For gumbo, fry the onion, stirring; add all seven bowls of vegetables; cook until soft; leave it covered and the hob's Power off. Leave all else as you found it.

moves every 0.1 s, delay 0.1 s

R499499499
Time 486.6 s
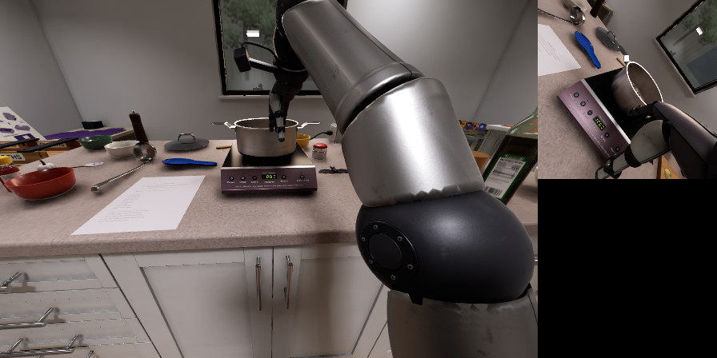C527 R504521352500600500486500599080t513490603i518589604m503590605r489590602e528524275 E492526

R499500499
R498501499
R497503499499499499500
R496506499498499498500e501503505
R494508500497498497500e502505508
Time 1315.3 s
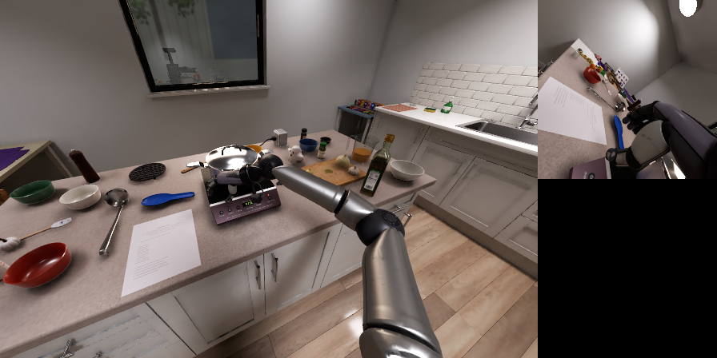C536 R460594358457590506411456513043t513511604i518568605m503568605r489568602e560580314 E476535

hold
hold
hold
hold
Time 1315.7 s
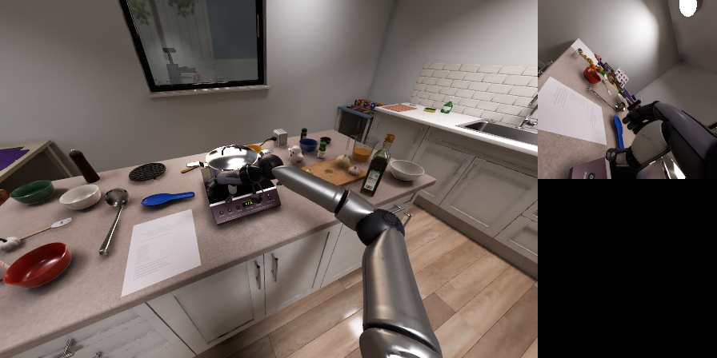C536 R460594358457590506411457513043t513511604i518568605m503568605r489568602e560580314 E476535

hold
hold
hold
hold
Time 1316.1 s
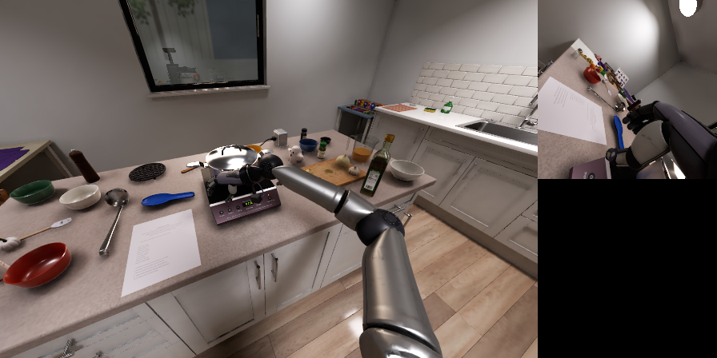C536 R460594358457590506411457513043t513511604i518568605m503568605r489568602e560580314 E476535

hold
hold
hold
hold
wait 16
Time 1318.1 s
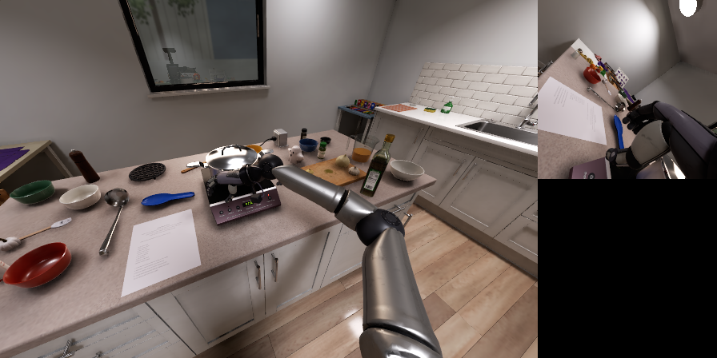C536 R460594358457590506411456513043t513511604i518568605m503568605r489568602e560580314 E476535

hold
hold
hold
hold
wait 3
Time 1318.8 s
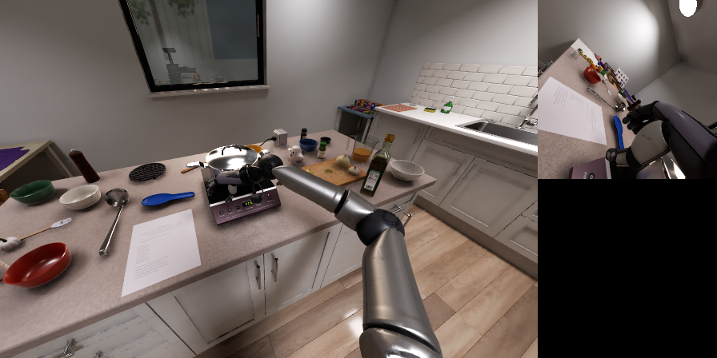C536 R460594358457590506411456513043t513511604i518568605m503568605r489568602e560580314 E476535

hold
hold
hold
hold
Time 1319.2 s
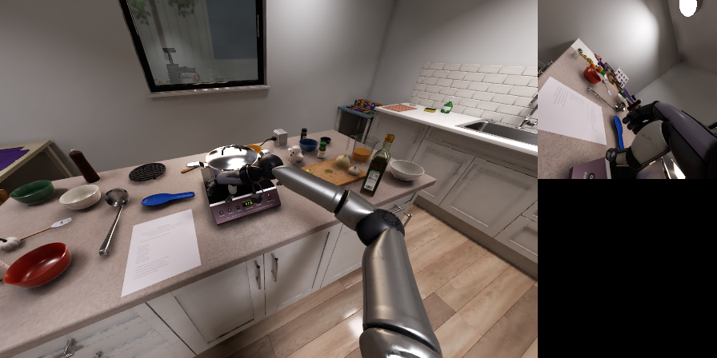C536 R460594358457590506411456513043t513511604i518568605m503568605r489568602e560580314 E476535

hold
hold
hold
hold
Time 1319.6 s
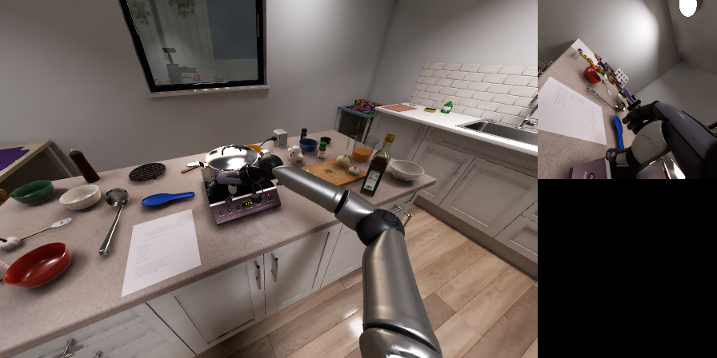C536 R460594358457590506411456513043t513511604i518568605m503568605r489568602e560580314 E476535

hold
hold
hold
hold
hold
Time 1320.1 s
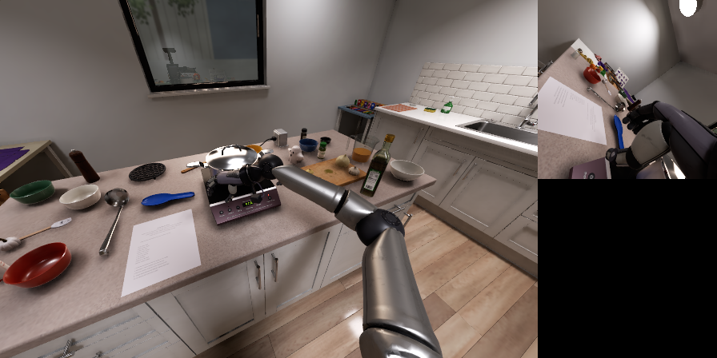C536 R460594358457590506411457513043t513511604i518568605m503568605r489568602e560580314 E476535

hold
hold
hold
hold
